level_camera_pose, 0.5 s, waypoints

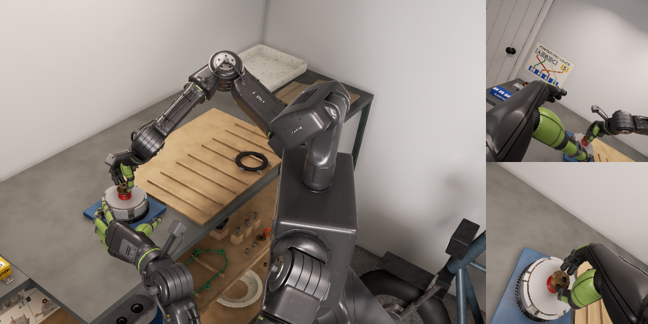R -251 996 1247, 0 100 0, -67 0 75, 29, tips 15 25 124, 24 69 125, 6 69 125, -10 43 56, -22 42 51. L -171 803 904, -5 24 97, 97 24 -1, 96, tips 15 12 123, 21 -106 124, 4 -106 125, -13 -107 122, -28 -104 102. Base. Camera 1107, 5 58 81, 100 -9 0
R437749562500600500433500575029t500500500i500500500m500500500r500500500l500500500 L457701476495524597597524499096t500500500i500500500m500500500r500500500l500500500 B500500500

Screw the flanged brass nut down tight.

R437749562501600500400501508037t500496500i500503500m500504500r501497509l501496507 B500499500
